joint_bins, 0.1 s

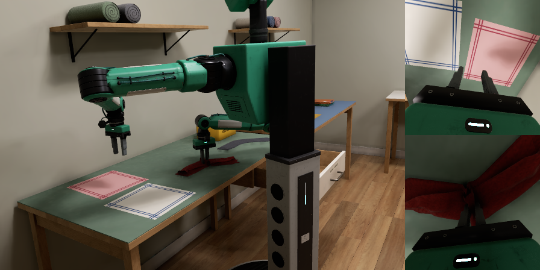R joints 38 13 -70 97 40 -98 83, 457 20 816, 1 0 -100, 22 98 0, 12. L joints 101 85 -120 115 82 -73 -38, 435 481 970, -1 0 -100, 94 34 -1, 44. Torso joints 736. Base. Camera -1016 1015 1387, 81 -54 -24, -57 -82 -6

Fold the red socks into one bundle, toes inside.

128 128 128 128 128 128 128 13 128 128 128 128 128 128 128 103 128 128 128 128
